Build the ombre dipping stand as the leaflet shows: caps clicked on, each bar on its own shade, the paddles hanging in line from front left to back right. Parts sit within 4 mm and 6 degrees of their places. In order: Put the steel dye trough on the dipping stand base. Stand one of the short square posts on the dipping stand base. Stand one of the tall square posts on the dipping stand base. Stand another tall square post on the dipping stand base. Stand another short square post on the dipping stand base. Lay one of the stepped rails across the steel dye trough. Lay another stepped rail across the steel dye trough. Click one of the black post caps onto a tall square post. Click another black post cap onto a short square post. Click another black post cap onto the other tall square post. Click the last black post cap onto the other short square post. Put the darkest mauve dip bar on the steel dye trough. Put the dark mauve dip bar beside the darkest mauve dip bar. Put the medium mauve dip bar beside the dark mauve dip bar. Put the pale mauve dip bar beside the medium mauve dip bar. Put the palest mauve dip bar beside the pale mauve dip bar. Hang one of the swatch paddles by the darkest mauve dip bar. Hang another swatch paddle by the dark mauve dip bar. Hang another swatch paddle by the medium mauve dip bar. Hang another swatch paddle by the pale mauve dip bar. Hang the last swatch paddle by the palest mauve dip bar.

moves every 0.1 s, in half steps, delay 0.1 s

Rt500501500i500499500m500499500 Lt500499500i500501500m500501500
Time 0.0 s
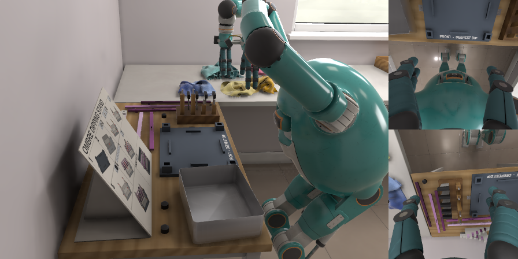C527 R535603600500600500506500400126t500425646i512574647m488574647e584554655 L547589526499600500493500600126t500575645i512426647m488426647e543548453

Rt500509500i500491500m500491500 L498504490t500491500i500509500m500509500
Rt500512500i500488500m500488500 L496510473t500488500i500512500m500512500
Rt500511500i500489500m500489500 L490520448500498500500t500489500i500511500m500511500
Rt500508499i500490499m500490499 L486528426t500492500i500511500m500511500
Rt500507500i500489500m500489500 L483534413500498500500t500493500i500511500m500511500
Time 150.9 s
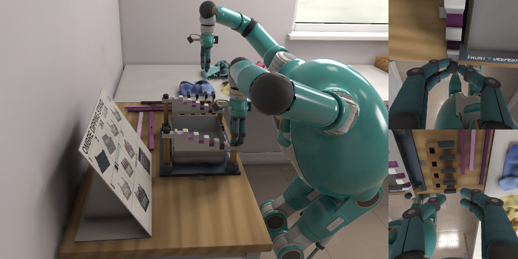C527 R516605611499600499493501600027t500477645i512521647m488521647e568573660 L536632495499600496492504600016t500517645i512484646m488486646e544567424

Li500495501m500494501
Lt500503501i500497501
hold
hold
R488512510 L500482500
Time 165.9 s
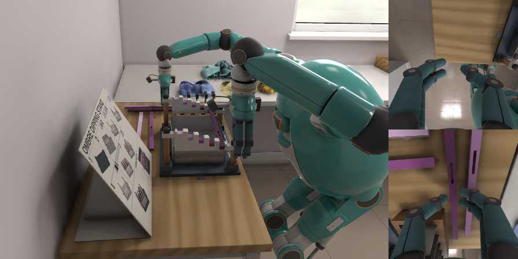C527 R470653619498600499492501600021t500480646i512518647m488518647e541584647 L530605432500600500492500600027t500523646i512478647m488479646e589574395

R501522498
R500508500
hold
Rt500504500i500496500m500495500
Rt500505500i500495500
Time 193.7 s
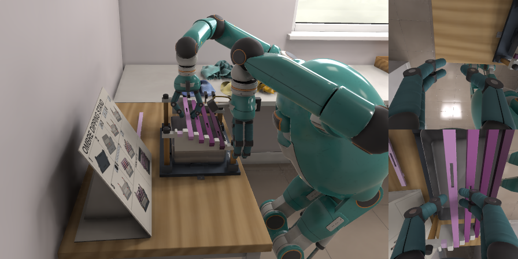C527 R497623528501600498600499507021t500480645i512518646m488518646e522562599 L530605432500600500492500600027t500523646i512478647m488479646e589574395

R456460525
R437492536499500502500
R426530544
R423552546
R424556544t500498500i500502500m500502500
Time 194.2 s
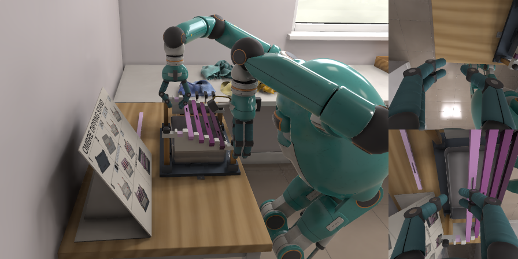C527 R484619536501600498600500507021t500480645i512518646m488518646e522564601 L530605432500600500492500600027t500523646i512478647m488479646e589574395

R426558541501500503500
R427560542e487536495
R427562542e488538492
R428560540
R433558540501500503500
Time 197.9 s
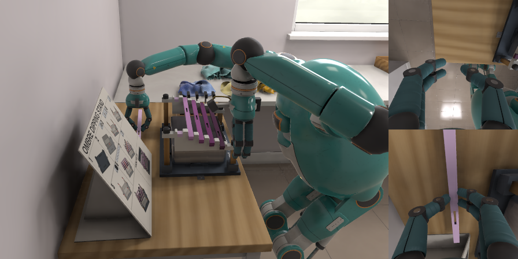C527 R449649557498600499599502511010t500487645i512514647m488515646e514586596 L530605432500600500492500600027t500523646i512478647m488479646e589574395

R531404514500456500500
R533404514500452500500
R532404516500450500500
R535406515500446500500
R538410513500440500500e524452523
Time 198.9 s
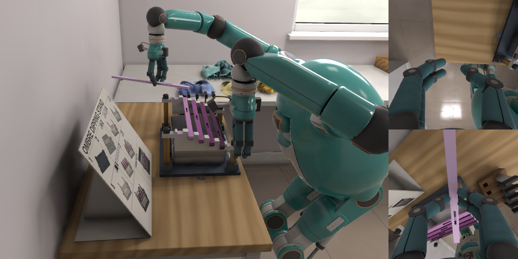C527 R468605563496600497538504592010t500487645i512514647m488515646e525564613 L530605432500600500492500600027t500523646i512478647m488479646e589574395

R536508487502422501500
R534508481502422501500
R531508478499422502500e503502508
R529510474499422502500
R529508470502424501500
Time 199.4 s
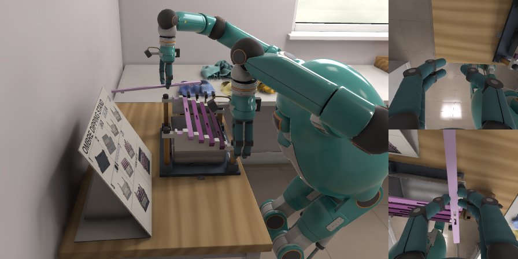C527 R478607559496600496466502594010t500487645i512514647m488515646e526566617 L530605432500600500492500600027t500523646i512478647m488479646e589574395

R526508462502424501500
R523508458499422502500
R520508452499422502500
R518510446501424503500e487502469
R516512445501428503500
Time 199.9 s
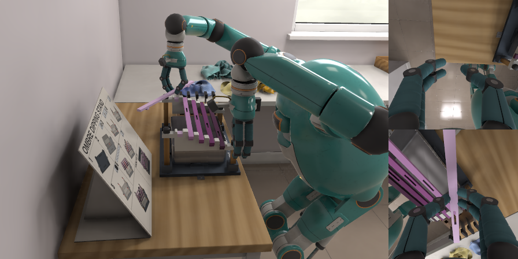C527 R485610548496600495411499546010t500487645i512514647m488515646e523569614 L530605433500600500492500600027t500523646i512478647m488479646e589574395

R514512449501434503500
R511518465499452502500
R506516479499470502500
R503510490500486500500
hold
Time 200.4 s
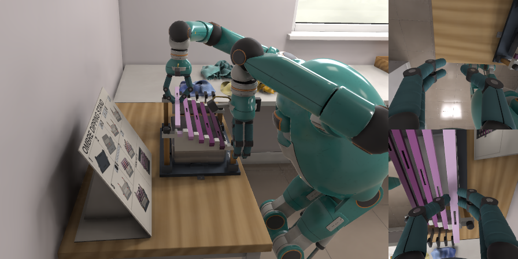C527 R488614537496600495400496496010t500487645i512514647m488515646e520571607 L530605432500600500492500600027t500523646i512478647m488479646e589573395

R500500500
hold
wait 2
R501502503
R500506504497500501500i500486494m500489496
R500508504
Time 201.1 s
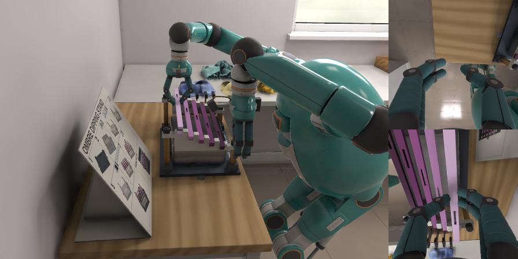C527 R489615537496600495400496494010t500487645i512514647m488515646e520571607 L530605432500600500492500600027t500523646i512478647m488479646e589573395

R501510503
R500510500
R500510500
R500512500
R500512500
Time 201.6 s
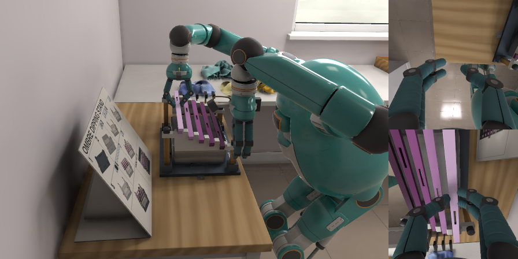C527 R489617537496600494400496494010t500487645i512514647m488515646e520573608 L530605432500600500492500600027t500523646i512478647m488479646e589573395

R500510500
R500510500
R500510500
R500510500
R500508500
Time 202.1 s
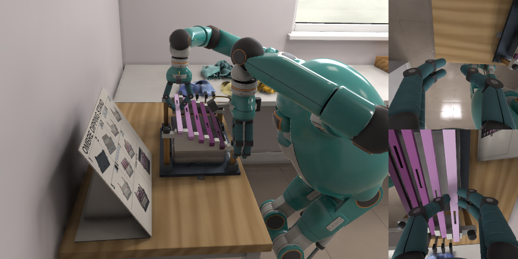C527 R489620537496600494400495494010t500487645i512514647m488515646e520574609 L530605432500600500492500600027t500523646i512478647m488479646e589573395

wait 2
Rt500507497i500493497m500494498
R500502500t500499500i500499500m500499500
Rt500498500i500501500m500502500
Rt500498500i500503500m500503500
Rt500497500i500503500m500504500
Ri500503500
Rt500497500m500501500
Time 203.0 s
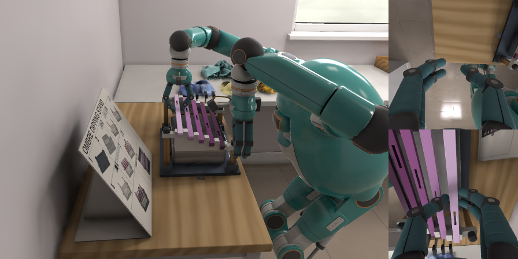C527 R489621537496600494400496494016t500484645i512517647m488518646e519575609 L530605432500600500492500600027t500523646i512478647m488479646e589573395

hold
hold
Rt500499500
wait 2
R500484500
R500466504
R502448519
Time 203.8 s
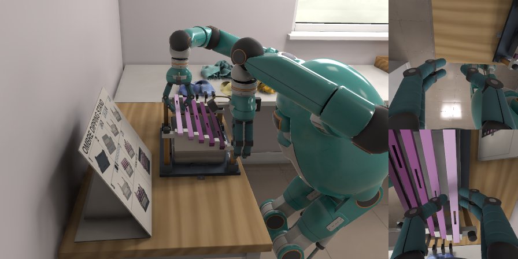C527 R488620537496600494400496494021t500480645i512519647m488519646e520574609 L530605432500600500492500600027t500523646i512478647m488479646e589573395

R505440538
R510460565501500498500e525480548
R513490589e530494569
R516508598e535506581
R515516599503500499500t500502500i500498499m500498500e540512581
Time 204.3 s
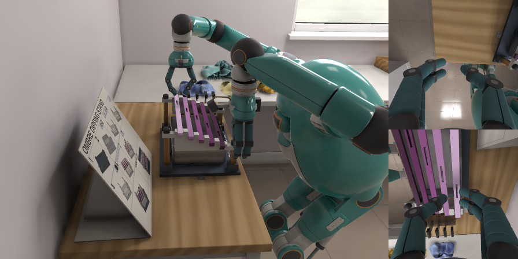C527 R491610551496600494400496494021t500480645i512519647m488519646e525570619 L530605432500600500492500600027t500523646i512478647m488479646e589574395

R514518597504500497500t500503499i500496499e542512573
R514520597t500502500i500498500
R514520597503500499500t500504499i500496499m500497499
R514522597503500499500t500499500i500501500m500501500
R514522597504500497500t500499501m500500501
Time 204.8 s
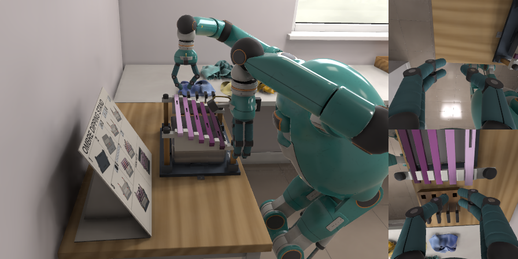C527 R494615578497600496400497494016t500483645i512516646m488517646e538573640 L530605432500600500492500600027t500523646i512478647m488479646e589574395

R515524595
R514526588
R512528578503500499500
R507528553
R502526528
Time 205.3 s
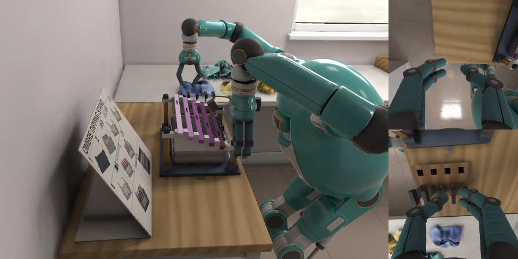C527 R498622603498600498400498494018t500482646i512517646m488517647e553577654 L530605433500600500492500600027t500523646i512478647m488479646e589574395

R500516509
hold
hold
R498514499
R495530497500498500500e496502498
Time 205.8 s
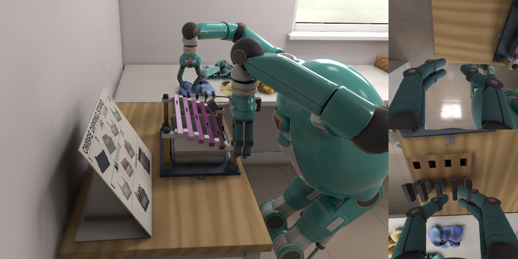C527 R498625607498600498400498494018t500482646i512517646m488517647e555578656 L530605432500600500492500600027t500523646i512478647m488479646e589574395

R495536497e496502498
R497532496500498500500
R501518498
hold
R499502502i500500501m500501500
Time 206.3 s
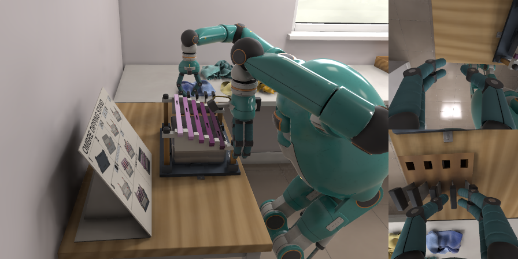C527 R498633606498600499400498492017t500482646i512517646m488516647e555579656 L530605432500600500492500600027t500523646i512478647m488479646e589574395

Rt500505500i500497501m500495500
Ri500496501
Rt500506500i500495500m500495500
Rt500506500i500494500m500494500
Rt500500499i500497500m500499500
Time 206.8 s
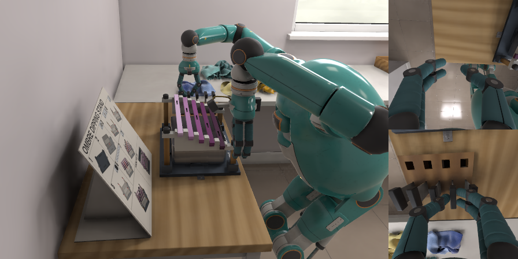C527 R497633606498600498400498492009t500486646i512513647m488512647e555579656 L530605432500600500492500600027t500523646i512478647m488479646e589574395

Rt500507497i500495498m500494498
Rt500513493i500491495m500490495
Rt500518492i500488494m500487494
hold
hold
R500482500
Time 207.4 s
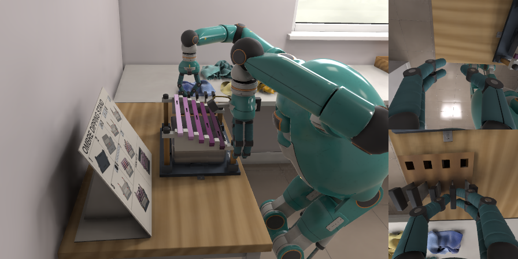C527 R498633606498600499400498492006t500488645i512511646m488511647e555579656 L530605432500600500492500600027t500523646i512478647m488479646e589574395

R500460500
R501434498
R505414491
R513408475503500499500
R522412457504500500500e477470475
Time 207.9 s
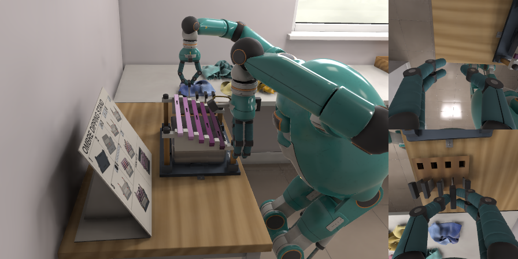C527 R498617605498600498400498492006t500488645i512511646m488511647e554576654 L530605433500600500492500600027t500523646i512478647m488479646e589574395

R531422439504500500500
R537436427504500500500
R540448417504500500500
R538458412504502500500
R538470407504502500500e464458442
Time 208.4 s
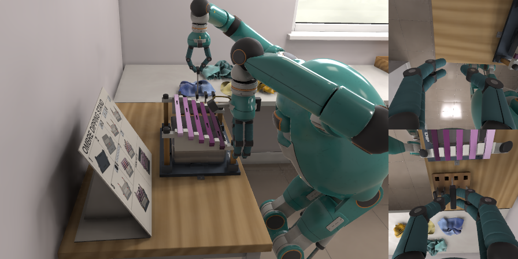C527 R508598586498600503400498492006t500488645i512511646m488511647e546569645 L530605433500600500492500600027t500523646i512478647m488479646e589574395

R537484404505500498500e470450435
R535494399504500500500e464458428
R532500397504500500500e461468422
R529504398504500500500e462472411
R525504398506500501500e466476407
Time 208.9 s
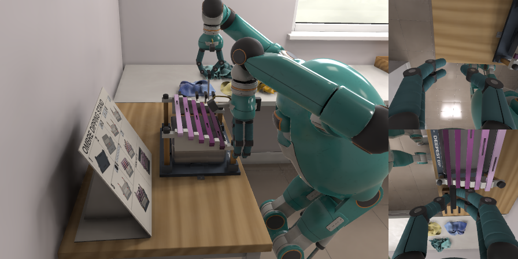C527 R518596559499600508400499493006t500488645i512511646m488511647e535558626 L530605433500600500492500600027t500523646i512478647m488479646e589573395

R524502395504500500500e470478400
R520502394504500500500e477480394
R515502395504500500500e484482389
R512506396504500500500e491488390
R508516403504500500500
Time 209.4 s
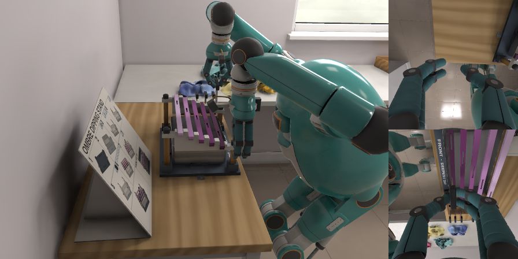C527 R524596530499599514400500493006t500488645i512511646m488511647e528552598 L530605432500600500492500600027t500523646i512478647m488479646e589574395

R506530418504500502500
R503534450502500501500
R501532480
R499520497
hold
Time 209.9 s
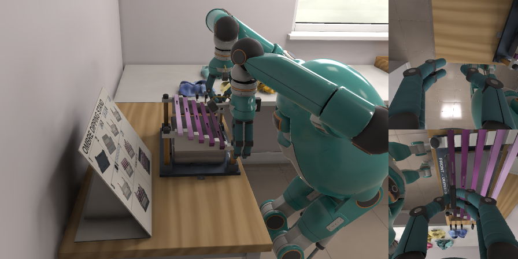C527 R525604515499598517400500493006t500488645i512511646m488511647e526554579 L530605432500600500492500600027t500523646i512478647m488479646e589574395

hold
hold
R501500489499500502500
R503502477501500503500
R504502466503500504500
R504504462500500504500
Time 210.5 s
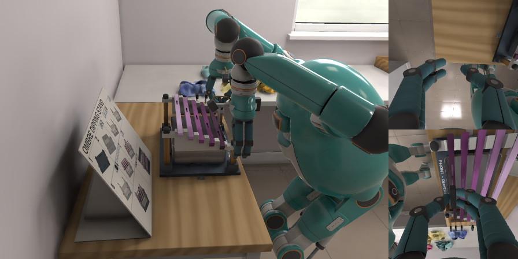C527 R525604512498599517400499493006t500488645i512511646m488511647e526554577 L530605433500600500492500600027t500523646i512478647m488479646e589574395

R503506468500500504500
R502508479e507496477
R501504489
hold
R500500500
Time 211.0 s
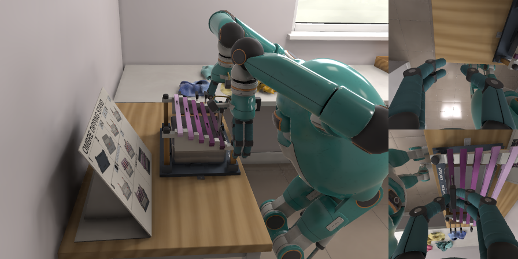C527 R525606505495598518400496494006t500488645i512511646m488511647e528554569 L530605432500600500492500600027t500523646i512478647m488479646e589573395

hold
hold
R500504500
R501508498t500516493m500487494
R500508496
R500504491
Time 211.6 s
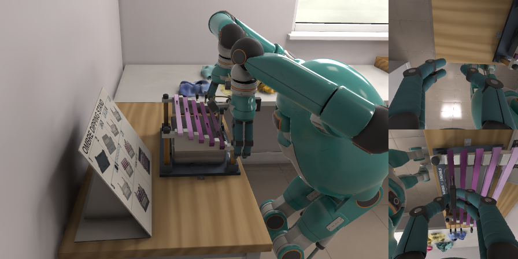C527 R525607505495598518400496493006t500488645i512511646m488511647e528554569 L530605432500600500492500600027t500523646i512478647m488479646e589573395

R500502491
R501502494
R499504502496500500500
R498506508491500500500
R499506511491500500500
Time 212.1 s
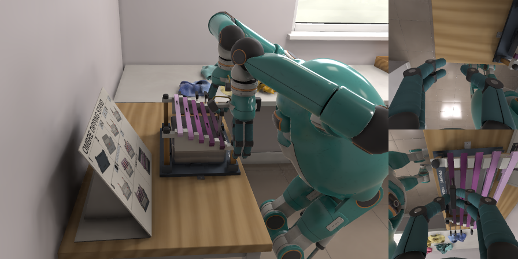C527 R525608504495599516400496494006t500488645i512511646m488511647e528555568 L530605432500600500492500600027t500523646i512478647m488479646e589573395

R500506509492500498500
R500506509492500498500
R500506509494500499500
R501504507496500500500
hold
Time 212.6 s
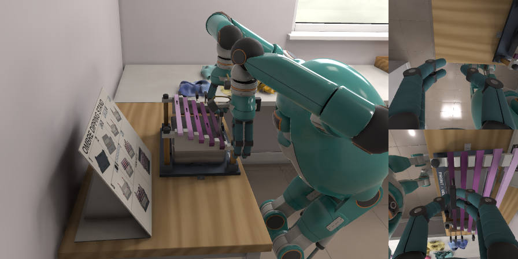C527 R525609506496600509400496494006t500488645i512511646m488511647e525556575 L530605433500600500492500600027t500523646i512478647m488479646e589573395

hold
R500512504496500500500
R499528511489500499500
R496546516487500498500
R497560514489500499500
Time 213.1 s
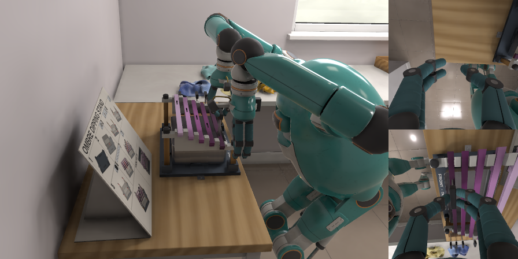C527 R525614508496600503400496494006t500488645i512511646m488511647e524558579 L530605432500600500492500600027t500523646i512478647m488479646e589573395

R499564506494500499500e487526518
R499558502
R500542500
R500526500
R502512501
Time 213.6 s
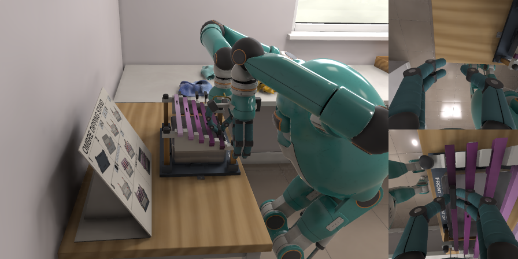C527 R525628509497600499400496494006t500488645i512511646m488511647e520565584 L530605432500600500492500600027t500523646i512478647m488479646e589574395

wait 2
Rt500512495i500491497m500490496
Rt500504499i500497499m500496499
Rt500499500i500501500m500501500
Rt500498500i500502500m500502500
Rt500497500i500503500m500503500
Rt500497500i500503500m500503500
hold
Rt500498500m500502500
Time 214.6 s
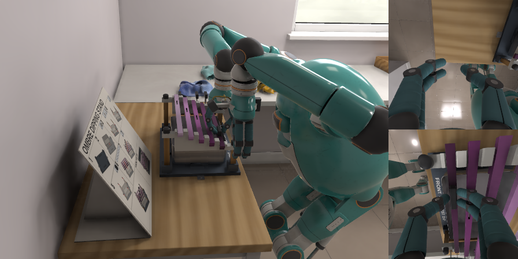C527 R525629509497600499400497494014t500484646i512515647m488515647e520566584 L530605432500600500492500600027t500523646i512478647m488479646e589574395

hold
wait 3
R500484500
R499464506
R498448526
R497444550
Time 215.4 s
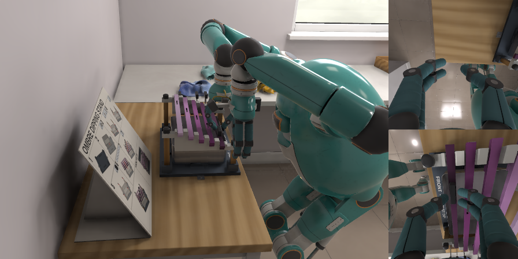C527 R525624510496600499400496494017t500482646i512516647m488516647e520564585 L530605432500600500492500600027t500523646i512478647m488479646e589574395

R493464575e513482576
R491490594e514496597
R492504604e517508605
R492506604501500498500e522514603
R492506601e528516599
